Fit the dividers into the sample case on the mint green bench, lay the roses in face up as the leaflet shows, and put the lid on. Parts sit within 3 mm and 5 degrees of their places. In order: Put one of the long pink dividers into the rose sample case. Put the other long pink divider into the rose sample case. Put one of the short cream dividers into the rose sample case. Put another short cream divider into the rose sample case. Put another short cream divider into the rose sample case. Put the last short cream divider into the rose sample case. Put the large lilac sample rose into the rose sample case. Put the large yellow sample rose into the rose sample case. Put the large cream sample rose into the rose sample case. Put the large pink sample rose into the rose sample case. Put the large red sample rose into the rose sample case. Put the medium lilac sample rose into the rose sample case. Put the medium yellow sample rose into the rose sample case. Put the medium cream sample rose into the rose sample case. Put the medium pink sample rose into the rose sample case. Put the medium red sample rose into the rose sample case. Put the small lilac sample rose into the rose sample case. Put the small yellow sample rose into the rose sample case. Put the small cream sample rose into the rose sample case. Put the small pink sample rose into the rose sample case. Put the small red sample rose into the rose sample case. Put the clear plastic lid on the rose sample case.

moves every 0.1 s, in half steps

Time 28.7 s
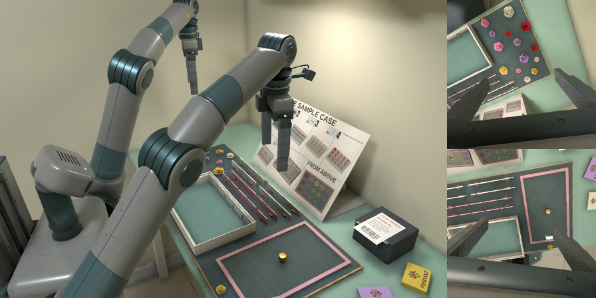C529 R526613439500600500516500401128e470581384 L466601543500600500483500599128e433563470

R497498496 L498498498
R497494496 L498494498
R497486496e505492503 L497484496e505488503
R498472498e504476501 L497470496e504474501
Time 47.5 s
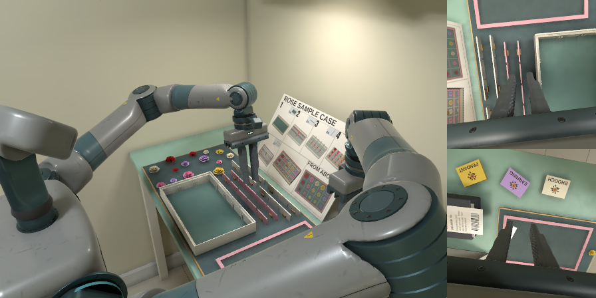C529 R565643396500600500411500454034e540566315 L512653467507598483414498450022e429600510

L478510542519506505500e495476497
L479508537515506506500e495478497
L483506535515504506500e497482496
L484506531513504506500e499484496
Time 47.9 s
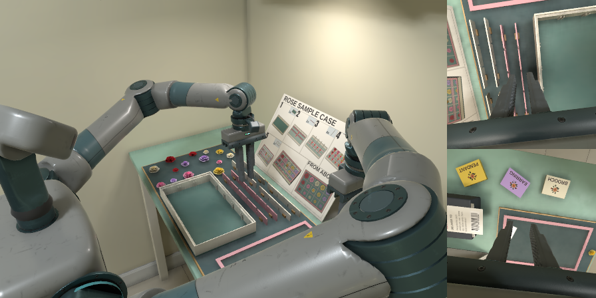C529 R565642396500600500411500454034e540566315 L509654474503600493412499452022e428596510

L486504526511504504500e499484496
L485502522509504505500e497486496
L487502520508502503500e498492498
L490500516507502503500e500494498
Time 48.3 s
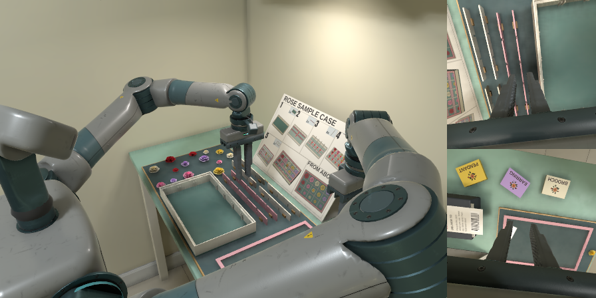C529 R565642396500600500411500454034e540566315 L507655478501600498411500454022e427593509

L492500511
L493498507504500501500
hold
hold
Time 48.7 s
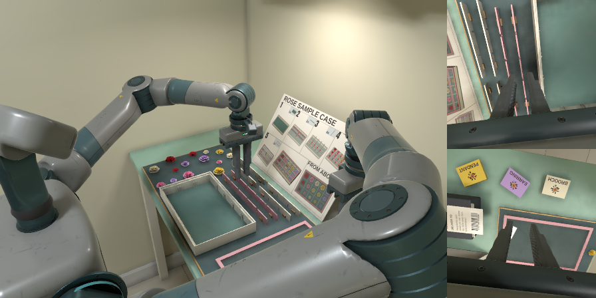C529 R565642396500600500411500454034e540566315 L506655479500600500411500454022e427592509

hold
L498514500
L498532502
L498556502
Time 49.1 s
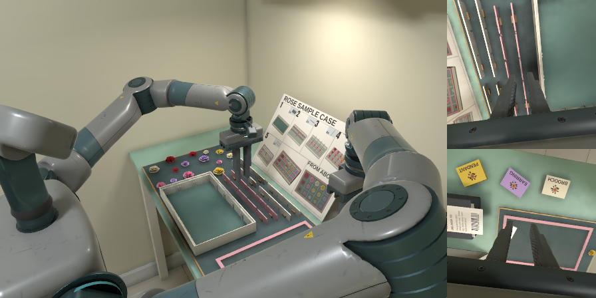C529 R565642396500600500411500454034e540566315 L506659480500600500411500454022e427593509

L498568502
L498566500
L498552500
L498530500
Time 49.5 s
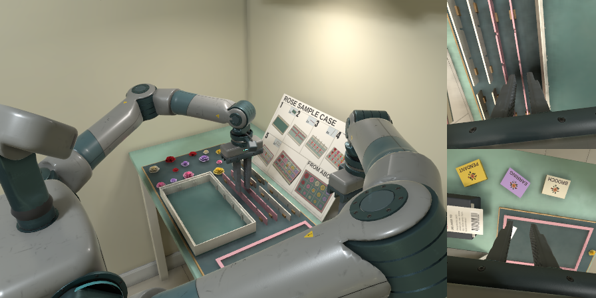C529 R565642396500600500411500454034e540566315 L506669480500600500411500454022e427599511

hold
hold
L498498498
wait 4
L500496498
hold
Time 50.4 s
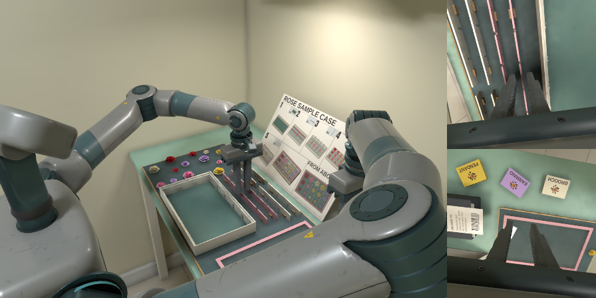C529 R565642396500600500411500454034e540566315 L506670480500600500411500454022e427600511

hold
hold
L498512500
L498528500
L496538501e504518501
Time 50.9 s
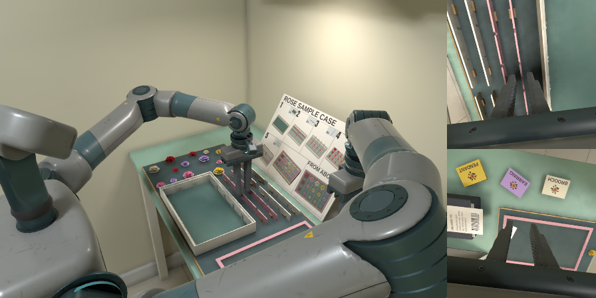C529 R565642396500600500411500454034e540566315 L506672480500600500411500454022e427601511

L498538500
L498524500
L498512498
hold
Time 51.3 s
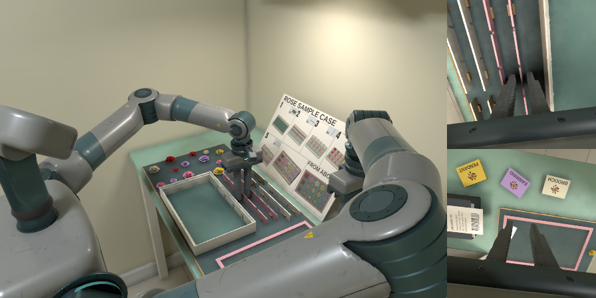C529 R565642396500600500411500454034e540566315 L506677480500600500411500454022e428603511

hold
hold
L498498500498502500478
hold
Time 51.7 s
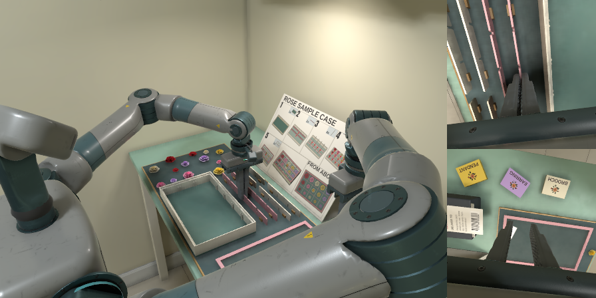C529 R565642396500600500411500454034e540566315 L506677480500600500411500455002e427603512

hold
hold
L498496498
L498492498
L500482498
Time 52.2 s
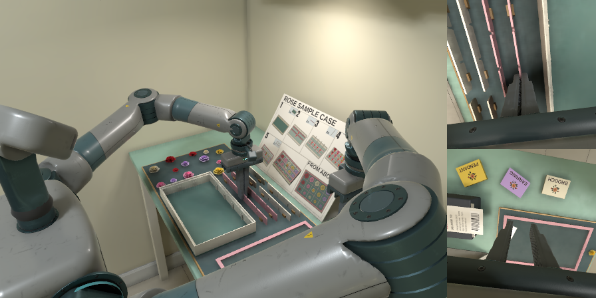C529 R565642396500600500411500454034e540566315 L506677480500600499411499455002e427603512

L500462500
L496442499
L478426491
L456426478
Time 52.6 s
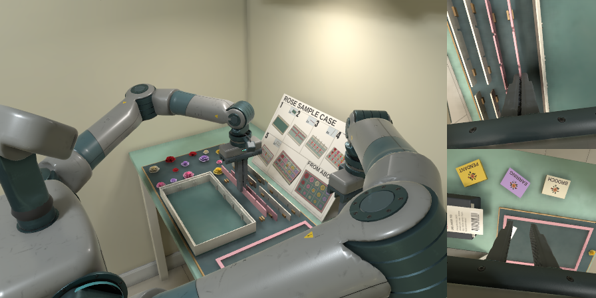C529 R565642396500600500411500454034e540566315 L505667479500600499411500455002e426600511

L428446462
L402472450e444476518
L386490442e436484521
L380496439e438488519
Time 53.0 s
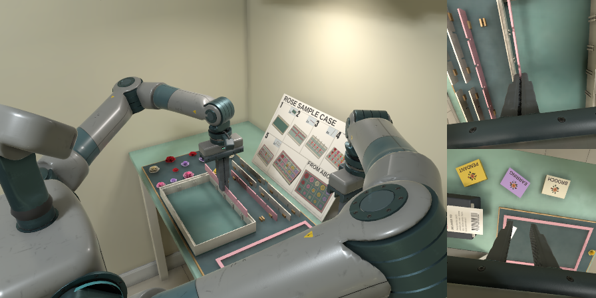C529 R565642396500600500411500454034e540566315 L488662471501600500411501455002e417594514

L380500439e438494519
L386506442e446496516
L410516453
L437524467
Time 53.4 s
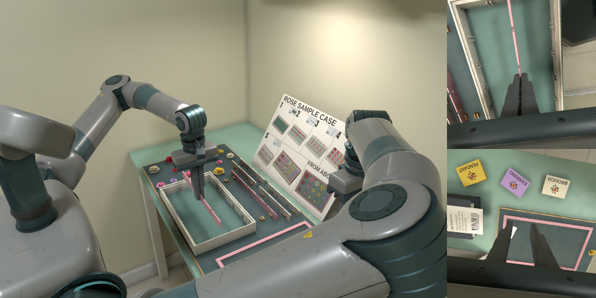C529 R564642396500600500411500454034e540566315 L471664462501600500411501455002e407593517

L465522481
hold
hold
hold
L498498498
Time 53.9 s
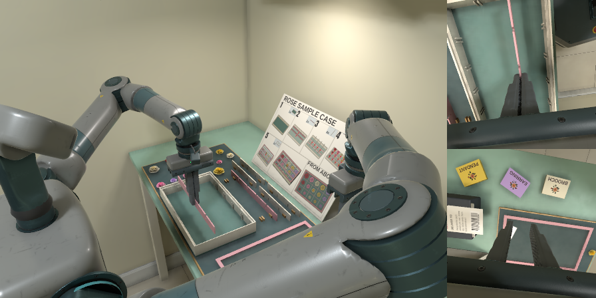C529 R565642396500600500411500454034e540566315 L468666460500600499411499455002e405594518

hold
L498500498
L500504498502498498500
L500510498
L500516498
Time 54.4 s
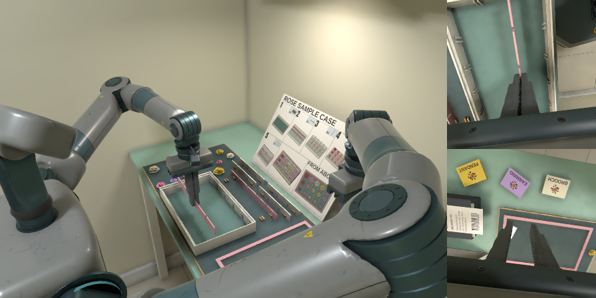C529 R565642396500600500411500454034e540566315 L468667460500600500411500454002e406595518

L500520498
L500524498
L498526498
L498528498
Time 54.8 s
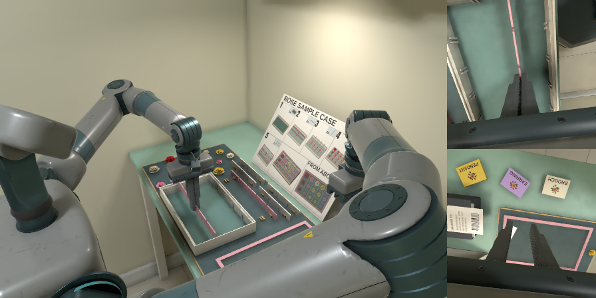C529 R565642396500600500411500454034e540566315 L468672460500600500411500454002e406597518

L498526500
L498524500
L498520498
hold
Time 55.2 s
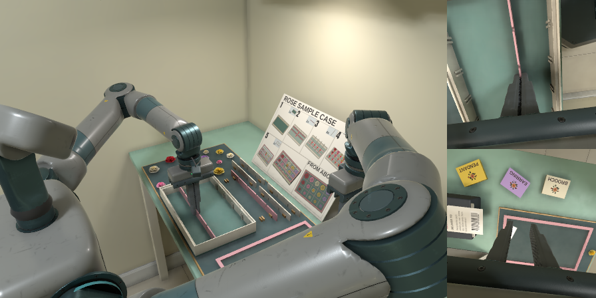C529 R565642396500600500411500454034e540566315 L468676460500600500411500454002e407600519

hold
hold
hold
L500500498500500500520
hold
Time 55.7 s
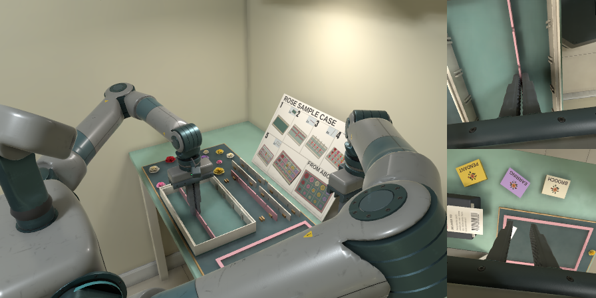C529 R565642396500600500411500454034e540566315 L468676460501600500411501454020e407600519

hold
L498498500
L498496500
L498486500
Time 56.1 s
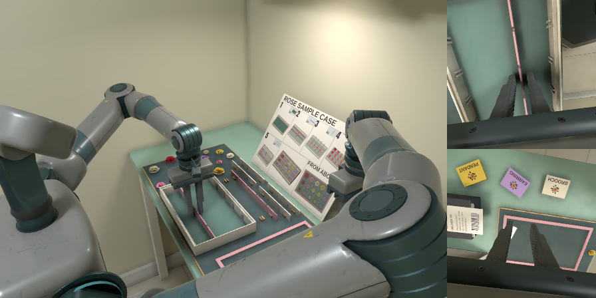C529 R565642396500600500411500454034e540566315 L468676460501600500411501454022e407600519

L498474498
L498460498
L502452502e497468492
L526452512
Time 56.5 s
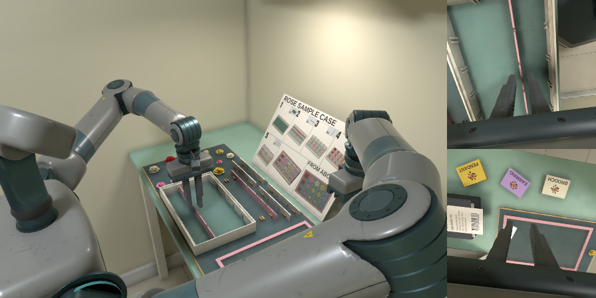C529 R565642396500600500411500454034e540566315 L468671460501600500411501454022e406597518

L552456527
L580472539
L596486551
L605496553
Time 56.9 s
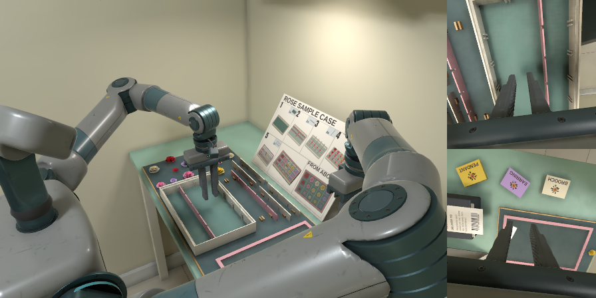C529 R565642396500600500411500454034e540566315 L482665467500600500411500454022e411595516

L607498555e566508478
L607498555e565506476
L607500557e567508474
L605504555e571514471
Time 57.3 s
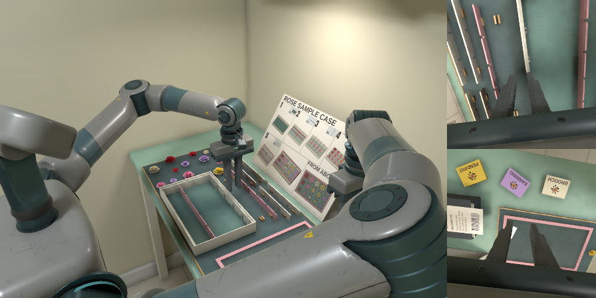C529 R565642396500600500411500454034e540566315 L499665476500600499411499454022e422596513

L599510552502500500500e570518469
L575522540
L548530525
L522526513
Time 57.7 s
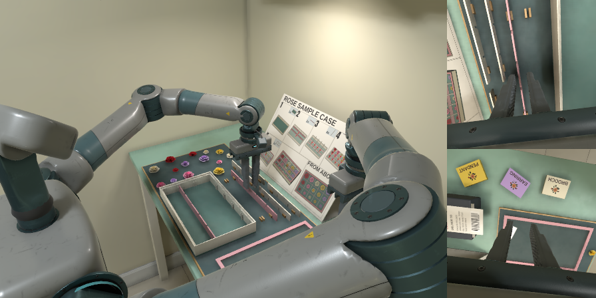C529 R565643396500600500411500454034e540566315 L514669483499600499411499454022e432599508

hold
hold
hold
hold
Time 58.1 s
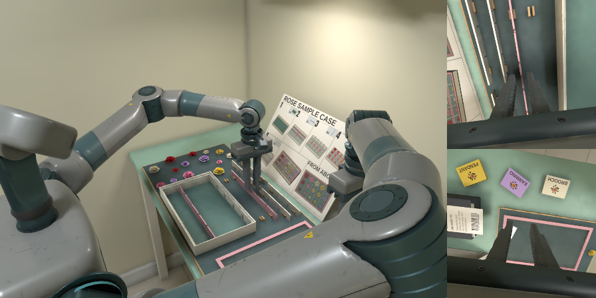C529 R565642396500600500411500454034e540566314 L514670484500600500411500454022e433600508

L498514498
L498528498
L498538498500502498500
L498538500
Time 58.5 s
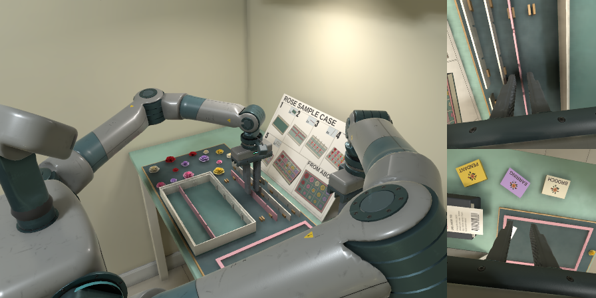C529 R565642396500600500411500454034e540566315 L514675484500600500411500455022e433603508

L498526500
hold
hold
hold
L498498498500500500478
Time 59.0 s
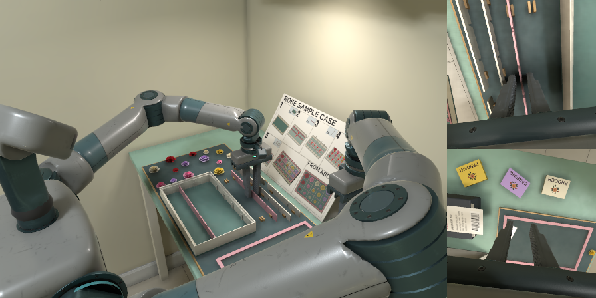C529 R565642396500600500411500454034e540566315 L514678484500600500411500455022e433605509

hold
hold
hold
L500496498
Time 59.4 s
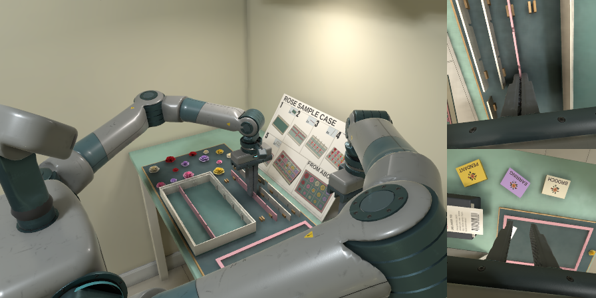C529 R565642396500600500411500454034e540566315 L514678484500600500411500455002e433605509

L500490498
L498480500
L498460500
L496442499
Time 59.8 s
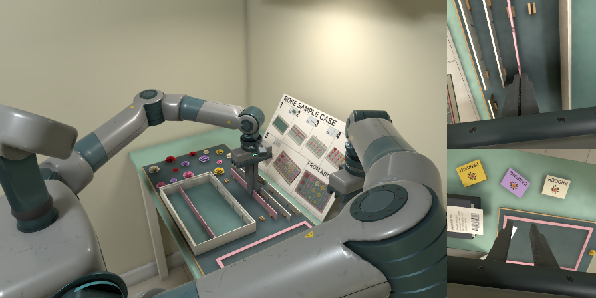C529 R565642396500600500411500454034e540566315 L514675484500600500411500455002e432603509

L483428492
L465426483
L437446469e461464512
L415470456
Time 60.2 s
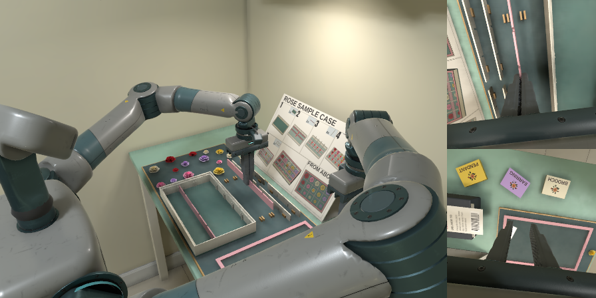C529 R565642396500600500411500454034e540566315 L510663481501600500411501455002e428597510

L397490448
L393496445498498502500
L395500447
L402506450
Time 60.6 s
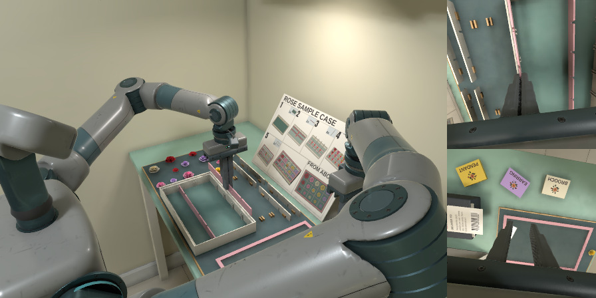C529 R565642396500600500411500454034e540566315 L492662472501600501411501454002e417594514

L423516461e464502513
L448524473
L471520484
hold
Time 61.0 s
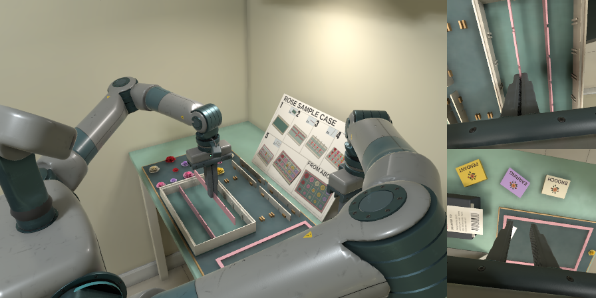C529 R565642396500600500411500454034e540566315 L481665467500600500411500454002e412595516

hold
hold
hold
L500504500
L500510500
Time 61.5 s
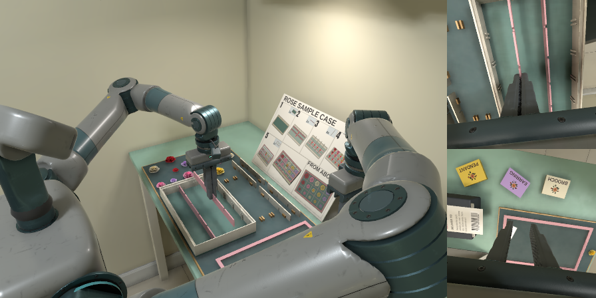C529 R565642396500600500411500454034e540566315 L481666467500600500411500454002e412595516

L500516500
L498520498
L498522498
L498524498
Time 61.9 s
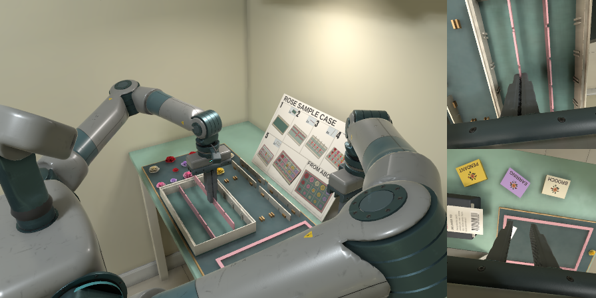C529 R565642396500600500411500454034e540566315 L481670467500600500411500454002e412597516

L498528500
L498530500
L498528500
L500522500
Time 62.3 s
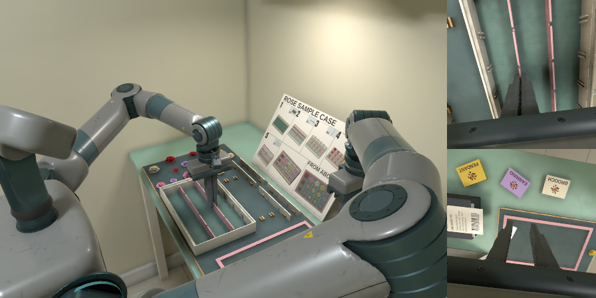C529 R565642396500600500411500454034e540566315 L481675467500600500411500454002e413600517

L500514500
hold
hold
L498502498500500498500
hold
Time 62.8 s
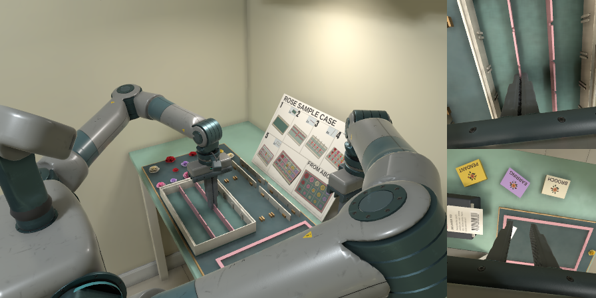C529 R565642396500600500411500454034e540566315 L481676467500600500411500454002e413601517

hold
hold
L498502498500500500520
hold
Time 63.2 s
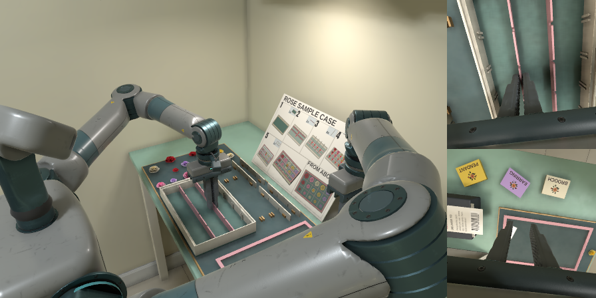C529 R565642396500600500411500454034e540566315 L481676467501600500411501454008e413601517

hold
hold
L500490498
L500480498
